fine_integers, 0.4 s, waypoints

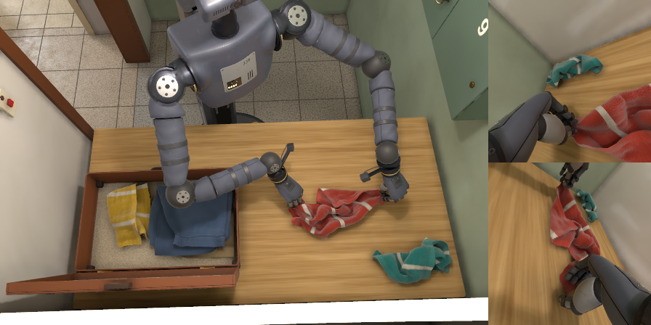R 459 -1 19, -3 -5 -100, 93 36 -4, 28, tips 16 25 125, 21 68 126, 4 69 125, -13 68 122, -27 71 109. L 658 265 81, -4 0 -100, -100 -7 4, 0, tips 14 -37 125, 22 -51 126, 4 -51 126, -13 -47 122, -28 -49 109. Base. Camera 715 -332 1402, -31 17 -94, 53 85 -2
45888,-128,1869,17749,25825,-896,2819,1560,2521,12489,2065,6820,12555,389,6860,12527,-1255,6843,12160,-2740,7062,10947,65812,26519,8149,22728,-21267,-425,0,1374,-3694,12498,2228,-5100,12589,427,-5139,12644,-1268,-4678,12150,-2804,-4870,10907,0,0,0

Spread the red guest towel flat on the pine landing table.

45825,-149,1575,17751,25859,-949,2902,1560,2483,12484,2126,7028,12616,375,6927,12559,-1331,6860,12091,-2735,7080,10947,65589,29417,7506,22856,-21026,-514,0,2192,-8395,9651,1736,-2384,11081,493,-3649,11803,-1268,-4672,12151,-2799,-4866,10907,0,0,3
